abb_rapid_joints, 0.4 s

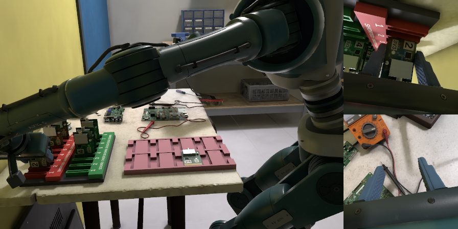R joints 59 54 -70 118 -149 79 75, 531 -242 841, 68 -12 -72, -19 -98 -2, 58. L joints 71 60 -92 50 146 -63 -94, 559 429 772, 36 -64 -68, 87 49 0, 49. Torso joints 299. Base. Camera -43 876 1116, 42 -84 -33, -90 -44 -2
T_ROB_R: MoveAbsJ [59.5,53.8,-69.8,117.7,-149.3,79.0,74.5], vmax, fine, tool0;
T_ROB_R: g_MoveTo 57.9;
T_ROB_L: MoveAbsJ [70.7,60.2,-91.9,50.0,146.3,-62.8,-93.8], vmax, fine, tool0;
T_ROB_L: g_MoveTo 48.8;
Set_torso [298.7];
Set_base [0.0,0.0,0.0];

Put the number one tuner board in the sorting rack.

T_ROB_L: MoveAbsJ [70.8,60.7,-91.8,50.2,146.2,-63.0,-93.7], vmax, fine, tool0;
T_ROB_L: g_MoveTo 58.8;
Set_base [0.0,-0.2,0.0];
